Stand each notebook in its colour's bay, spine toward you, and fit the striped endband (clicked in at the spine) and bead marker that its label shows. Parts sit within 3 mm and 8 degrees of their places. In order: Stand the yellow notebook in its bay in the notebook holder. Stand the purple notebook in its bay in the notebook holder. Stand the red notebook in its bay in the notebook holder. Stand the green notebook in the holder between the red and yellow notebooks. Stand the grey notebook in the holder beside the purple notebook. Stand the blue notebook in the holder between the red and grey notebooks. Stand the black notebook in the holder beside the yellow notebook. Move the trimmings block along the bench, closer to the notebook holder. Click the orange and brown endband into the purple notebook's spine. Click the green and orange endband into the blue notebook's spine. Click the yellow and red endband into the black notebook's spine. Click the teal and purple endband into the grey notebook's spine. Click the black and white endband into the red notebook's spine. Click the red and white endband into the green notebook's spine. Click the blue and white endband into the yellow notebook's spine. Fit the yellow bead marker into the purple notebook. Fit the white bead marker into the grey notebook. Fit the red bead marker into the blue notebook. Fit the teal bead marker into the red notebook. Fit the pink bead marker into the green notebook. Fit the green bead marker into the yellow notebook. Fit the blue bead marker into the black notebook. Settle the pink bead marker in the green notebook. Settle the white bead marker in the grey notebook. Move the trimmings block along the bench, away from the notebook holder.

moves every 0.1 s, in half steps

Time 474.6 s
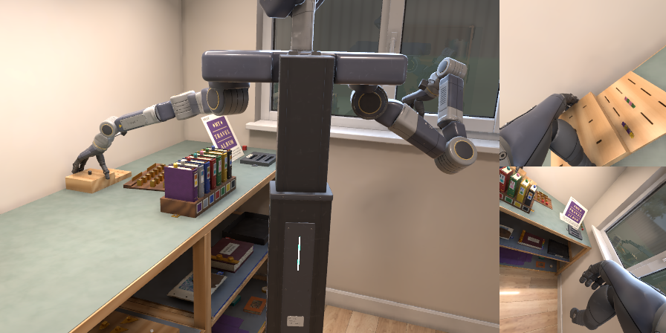C516 R647568660500599514440489580050t515514624i521579625m504579625r487580622l473582609e656578583 L354631693499600500592501461096t514522618i520386619m504387621r487388619l472394601e448556662

B545483500
B538485500
B531488500
B523492501
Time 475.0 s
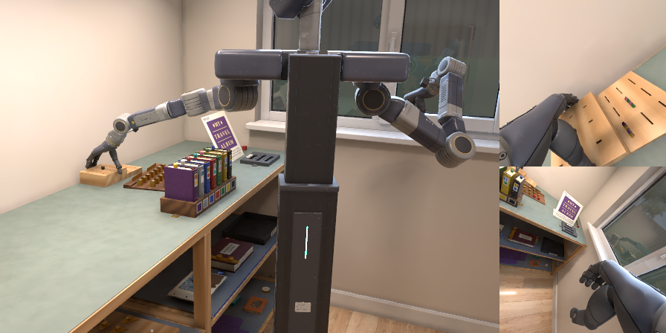C516 R653568676500599514440489580050t515514624i521579625m504579625r487580622l473582609e663578600 L360631709499600500592501461096t514522618i520386619m504387621r487388619l472394601e455556680

B513495501
hold
Lt500481506m500508502r501511504
hold
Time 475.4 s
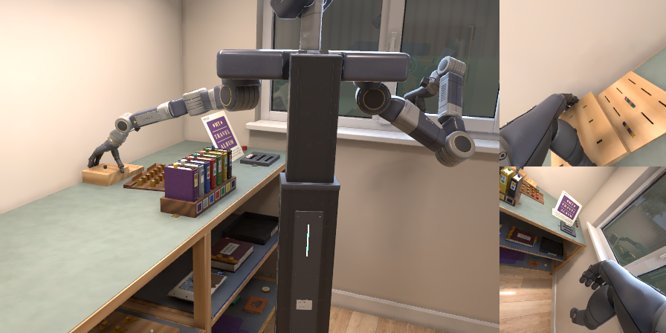C516 R654568677500599514440489580050t515514624i521579625m504579625r487580622l473582609e665578603 L361631711500600501592501461096t515522618i521387620m504387621r488388619l472394601e457556683

hold
Lt498480505r500512504
hold
hold
